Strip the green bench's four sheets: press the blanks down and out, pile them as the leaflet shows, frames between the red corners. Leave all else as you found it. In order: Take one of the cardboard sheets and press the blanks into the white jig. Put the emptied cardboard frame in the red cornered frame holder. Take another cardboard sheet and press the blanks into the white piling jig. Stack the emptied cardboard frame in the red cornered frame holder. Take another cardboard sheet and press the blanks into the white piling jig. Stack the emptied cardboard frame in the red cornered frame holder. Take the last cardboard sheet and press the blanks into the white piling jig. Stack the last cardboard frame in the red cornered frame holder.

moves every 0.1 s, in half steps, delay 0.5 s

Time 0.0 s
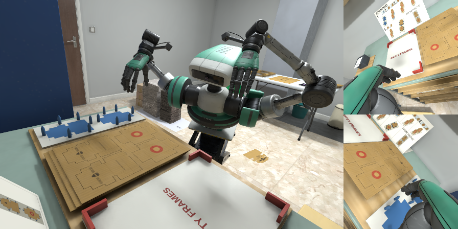C524 R473554449501600499455500411096t515488623i521606624m504606625r487607622l472604602e465538548 L564541413500600500546500589096t515512623i521394624m504394625r487393622l472396602e646538421

hold
R501494502 L501494502
R502482503e505482507 L502484503e490496490
R503468505498500501500e509462513 L502470506498500501500e488488487
R503458505e514444517 L503458508e490474493
R502452506e515440514 L505452506e489468495
R501446504e515438511 L503448500e486464498
R500454500e513442511 L499454498500500500500e491464501
R499460498e510446510 L500460500e495466504
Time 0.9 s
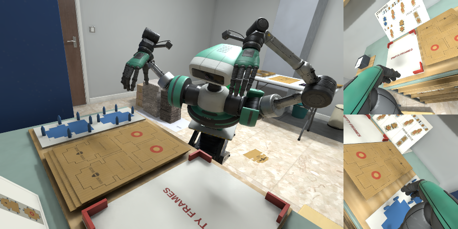C524 R474551450500600499455499411096t515488623i521606624m504606625r487607622l472604602e466537549 L565538413500600499546500589096t515512623i521394624m504394625r487393622l472396602e645538420

R500460500498500501500e509446509 L500460500e498466504
R501458502e510444510 L500458500e496462505
R501462502e509444509 L501460502e499462506
R500462500e508444507 L500462500e500464507
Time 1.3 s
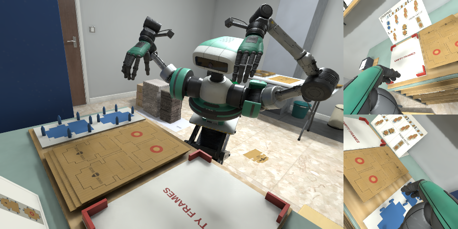C524 R474539451500600499455499411096t515488623i521606624m504606625r487607622l472604602e470521552 L565526414500600499546501589096t515512623i521394624m504394625r487393622l472396602e643529419

R499460498e509444506 L499460498e499462506
R499458498e509444506 L499460498e498462507
R500460500e509446506 L499460498e498464507
R500460500e508448504 L500462500e498466507
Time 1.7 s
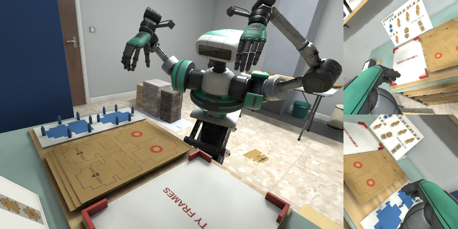C524 R474532451499600498455498411096t515488623i521606624m504606625r487607622l472604602e472512553 L565518415500600499546501589096t515512623i521394624m504394625r487393622l472396602e642524420

R499460498e507448502 L500460500e496466505
R499458498500500500500e508446501 L500458497e494466505
R499460498e508448501 L499460496e494466505
R499464498502500499500e506452501 L499464498e492470503
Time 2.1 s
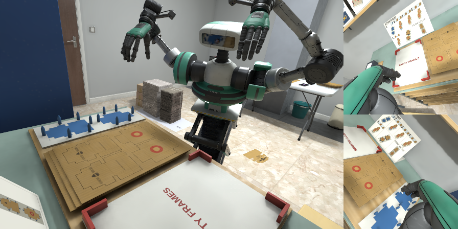C524 R474523451500600498455498411096t515488623i521606624m504606625r487607622l472604602e474500555 L565509414500600499546501589096t515512623i521394624m504394625r487393622l472396602e642516421

R499468498e504454499 L499468498502500499500e494470505
R500476497e504456502 L498476497e501472504
R500486497e500472500 L498488497
R499496498
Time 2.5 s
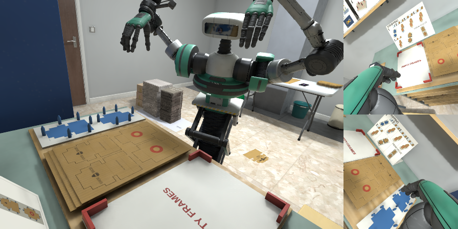C524 R474513450500600499455499411096t515488623i521606624m504606625r487607622l472604602e476485555 L565499414500600499546501589096t515512623i521394624m504394625r487393622l472396602e641506423

L500502497
hold
L500496500
hold
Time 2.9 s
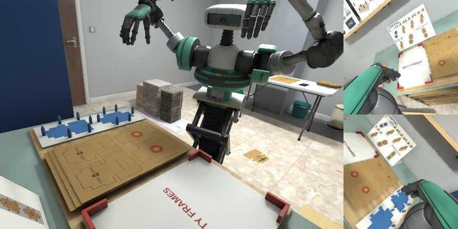C524 R474508450500600499455500411096t515488623i521606624m504606625r487607622l472604602e477478555 L564494414500600500546500589096t515512623i521394624m504394625r487393622l472396602e640502423

B501499497
B503495486
B506489470
R493502500 B510483454
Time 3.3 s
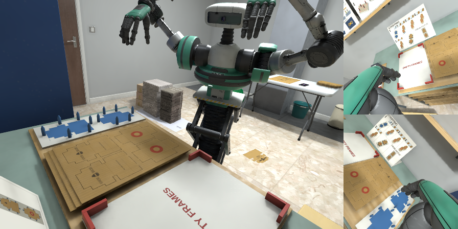C524 R473509449500600499455500411096t515488623i521606624m504606625r487607622l472604602e476477555 L564495413500600500546500589096t515512623i521394624m504394625r487393622l472396602e641501424

B513478442
B514475436
B513475436
R503496503 B512478441
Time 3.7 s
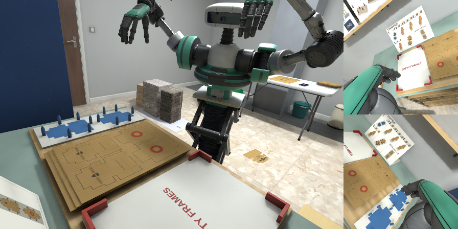C524 R471508453500600499452499412096t515488623i521606624m504606625r487607622l472604602e476477557 L561495413500600500548501588096t515512623i521394624m504394625r487393622l472396602e638501422

B510482451
B507488466
B504494484
hold
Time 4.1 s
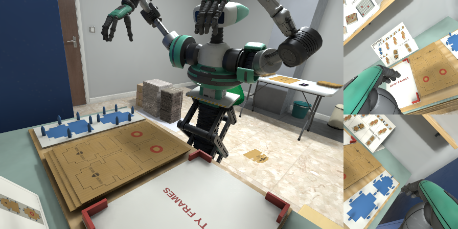C524 R444509476500600499436500423096t515488623i521606624m504606625r487607622l472604602e471477579 L524495420500600500564500576096t515512623i521394624m504394625r487393622l472396602e602501414

hold
L504498498500500500500
hold
hold
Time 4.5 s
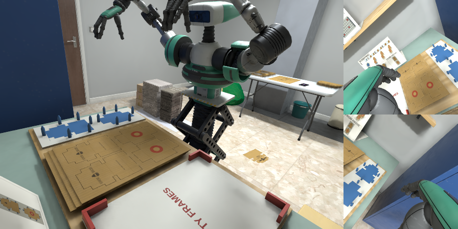C524 R433509491500600499429499430096t515488623i521606624m504606625r487607622l472604602e471477589 L508495427500600499572500569096t515512623i521394624m504394625r487393622l472396602e585501412

hold
hold
hold
E506507
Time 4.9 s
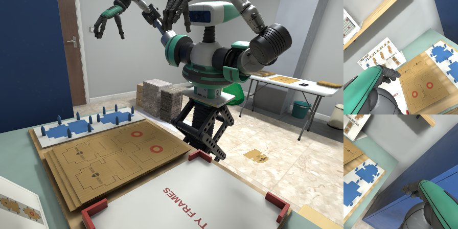C524 R434508491500600499428499430096t515488623i521606624m504606625r487607622l472604602e471477590 L508495427500600499572500569096t515512623i521394624m504394625r487393622l472396602e583501412

E525529
E552560
E575587
E583596
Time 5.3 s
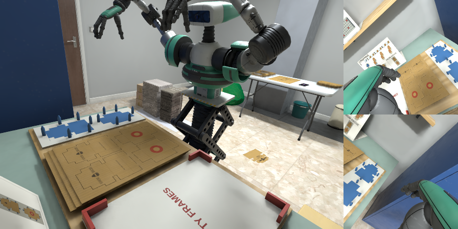C524 R434508491500600499428499430096t515488623i521606624m504606625r487607622l472604602e471477590 L508495427500600499572500569096t515512623i521394624m504394625r487393622l472396602e583501412

E572583
E546553
hold
hold
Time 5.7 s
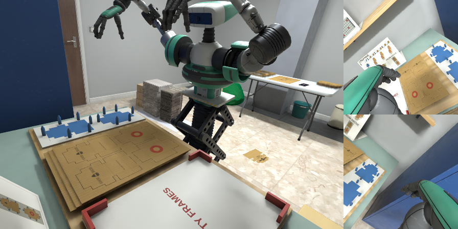C524 R434508491500600499428499430096t515488623i521606624m504606625r487607622l472604602e471477590 L508495427500600499572500569096t515512623i521394624m504394625r487393622l472396602e583501412

hold
hold
hold
hold
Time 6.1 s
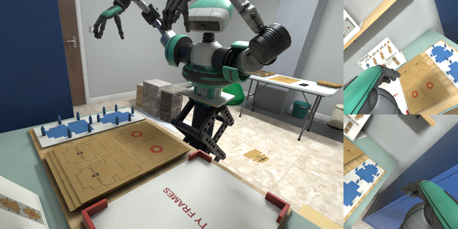C524 R434508491500600499428499430096t515488623i521606624m504606625r487607622l472604602e471477590 L508495427500600499572500569096t515512623i521394624m504394625r487393622l472396602e583501412

Rt501500500i500501500
Rt520512503i501507497m500504500r500501500
Rt550542495i502517492m500514497r499509497l499502499
Rt557571477i504531479m500534488r498516493l495508495
Rt531586458i504529478m500533485r496529483l491514489
Rt492575457m501526483l491514487
Rt478545473i502509491m501514488r497518485
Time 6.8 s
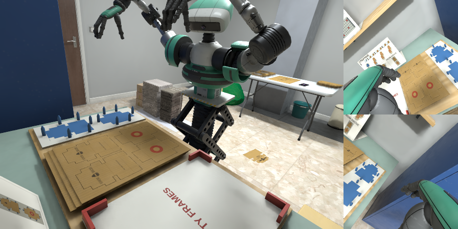C524 R434508491500600499428499430096t521491624i521607624m504607625r487607622l472604602e471477590 L508494427500600499572500569096t515512623i521394624m504394625r487393622l472396602e583501412

Rt483518490i501504496l497504495
Rt494500502i497490509m499493506r499502497
Rt497485510i491459524m499454522r501477515l500492506
Rt489471513i491429524m500409505r504425516l506455515
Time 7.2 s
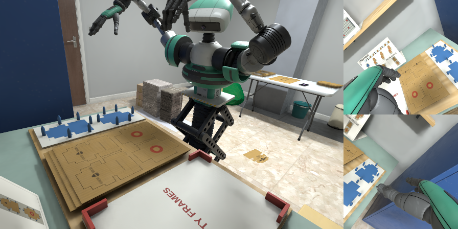C524 R434508491500600499428499430051t579572593i525635606m504642612r484632609l465615594e471477590 L508494427500600499572500569096t515512623i521394624m504394625r487393622l472396602e583501412

Rt477460506i496430511m502409465r507405479l514426492
Rt470459495i500452499m502446450r506432451l514435463
Rr503475458l517473459
R500500500t489485495i500491498l505496477
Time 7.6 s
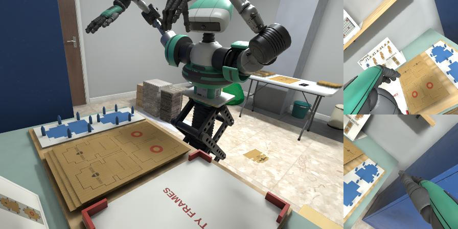C524 R434508491500600499428499430023t558600578i524632609m504645610r482641601l461619590e471477590 L508494427500600499572500569096t515512623i521394624m504394625r487393622l472396602e583501412

Rt494495498m500500497r500499494 L500500500
R501502502t498498499r500500496l500501496 L498502501499502503500t500497501i500503501m500503500r500503500l500502501
R502514511496502505500t497499499 L493508500498508508500t500492501i500508501m500509500r500509500l500506503e520506495
R505526520493504509500l500500499 L488514500497516514500t500488501i500511501m500512500r500512500l500508504e537512492
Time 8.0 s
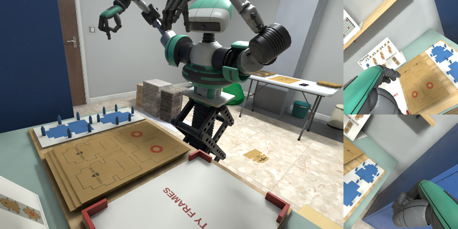C524 R434508491500600499428499430000t528550583i517553626m506544577r490541573l478539569e471477590 L508494427500600499572500569096t515512623i521394624m504394625r487393622l472396602e583501412

R507536526490504511500 L487522498498522520500t500488500i500512500m500512500r500512500e542526489
R508542528490502511500 L485528495497524523500t500489500i500511500m500512500r500512500l501505502
R507544526491502512500 L484530489497526525500t500488500i500511500m500512500r500512500l501508503
R506546525492502510500i500501500 L485534483497528525500t500487500i500511500m500512500r500512500l500512503
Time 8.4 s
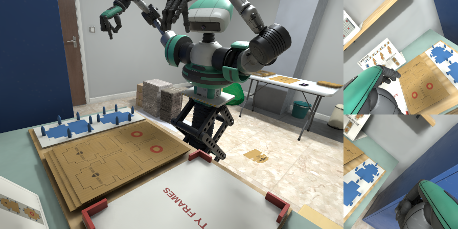C524 R434509491499600499428499430000t523545581i517548625m506544575r490540567l478539560e471477590 L508495427499600499573502568096t515510624i521396625m504396625r488395622l472397603e584501412

R506548522491500508500 L490538476498528527500t500488500i500511500m500512500r500512500l500515502e559566493
R507548519492498507500 L492540472497526530500t500490500i500512500m500512500r500512500l500512500
R505548513493496504500 L498544466496524528500t500491500i500512500m500512500r500512500l500510499
R504550507494496501500i500502501e473596514 L501550460498524527500t500491500i500513500m500512500r500512500l500510500
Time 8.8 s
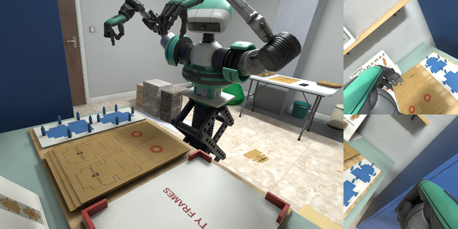C524 R435517496491599492427488432000t521544580i517547624m506544575r490540567l478539560e470484599 L504500426484599498582514555067t515495624i521412626m504412625r488412622l472406607e592506410

R500546500496494500500e469604502 L504552453499520526500t500490500i500506500m500505500r500505500l500511500
R499542494496492498500e469604491 L508556451498516524500t500497500r500504500l500506500
R498536485497492495500 L513556452497514523500t501492498i500507498m500504499l500504500
R499536479499490494500e500490500 L518560452497510523500t500498500i500502500m500503500
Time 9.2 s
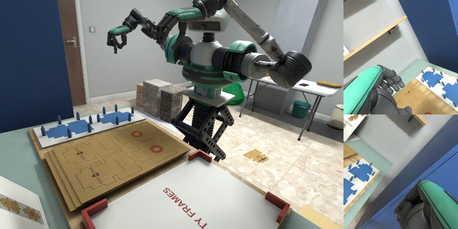C524 R436527500485598485428479433000t521544580i518546624m506544575r490540567l478539560e468498608 L501508421464593501587533537038t515480625i521427626m504428625r488428622l473423609e604519408

R495534473500492493500e513422502 L521558453496504521500t500495498i500503499m500501499
R493528462499492491500e512394486 L521560457497500518500t501485496i500507498m500503499
R490524448500490488500e501394460 L524570462494496517500t500499500i500501500m500501500
R485524437500490488500e491406438 L524578467492492519500t500494499i500503500m500503500
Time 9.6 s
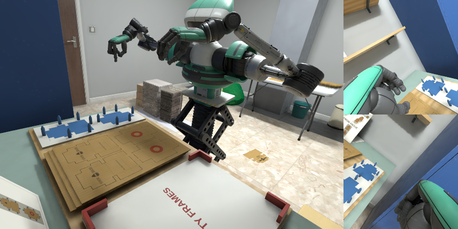C524 R436537499488597480432477431000t521544580i518548625m506544575r490540567l478539560e462520608 L501520411448585505584549524021t515471625i521436626m504435625r488436622l472434609e621528413

R483520426499492491500 L522582475491486517500t499508503i500495502m500498501
R484516423500492493500 L521578488492484514500i500496501
R489510439 L514556501493488511500
R491504459499498498500e492486472 L508538505495490508500e503482505
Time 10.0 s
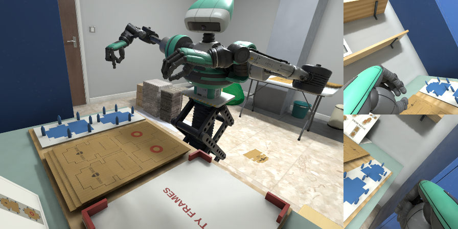C524 R435544493494598480435481427000t521544580i518548625m506544575r490540567l478539560e463508607 L505532402436577505576562520004t516460622i521444624m504439624r488437622l472436609e634528419

R492500467e494484464 L504530507496488505500t500501500
R492502467 L505532509497488502500
R490498457500498500500 L506536510493488504500
R488506444e488494442 L507552519492484507500
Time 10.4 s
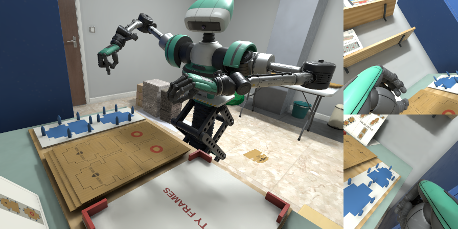C524 R431549476502598481439487422000t521544580i518548625m506544575r490540567l478539560e459489587 L510550397427568493565572523013t515467625i521439625m504438625r488438622l472436609e642523425

R486504434e488496433 L505558525491480508500
R486504429499502503500e485504432 L502562531491478508500
R486500429499502505500e481516434 L500558539491478508500
R487502436499502505500e481526441 L500556542490478506500
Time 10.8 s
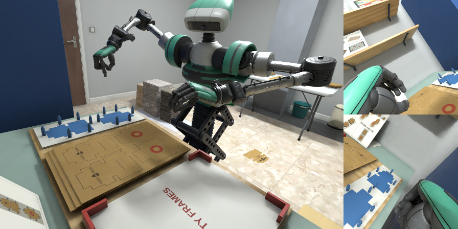C524 R430549469503598481439487422000t521544580i518548625m506544575r490540567l478539560e458485578 L511557398426565484560575526015t515468625i521439626m504438625r488438622l472436609e641521425

R486500438500504507500e483528445 L498552543490478506500
R486498438500504507500e485530444 L496550547490478506500
R488498442500504507500e491524447 L493546546490480506500
R490500452500504507500e497518453 L493542539491484505500
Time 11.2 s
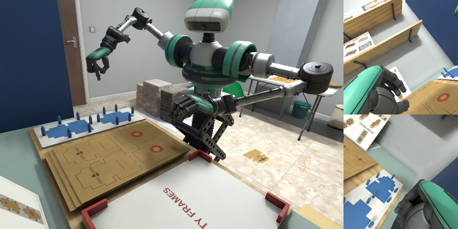C524 R427550456502598482439487422000t521544580i518548625m506544575r490540567l478539560e456485567 L512568403425560470552580529015t515468625i521439626m504438625r488438622l472436609e640527424

R492498467499504505500e500510469 L496528528495490503500
R496498486e499506487
L498500504498498501500
hold
